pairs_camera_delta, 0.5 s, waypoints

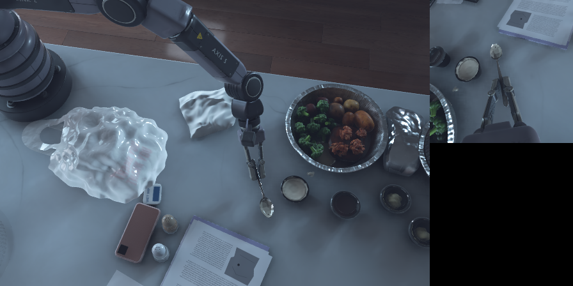R 93 63 876, 18 90 40, -97 23 -8, 7. Camera 1780, -3 -43 -90

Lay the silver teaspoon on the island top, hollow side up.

position x=-4 y=+13 z=+14 rotation rx=-1.2 ry=+0.2 rz=+1.4 grip=-2
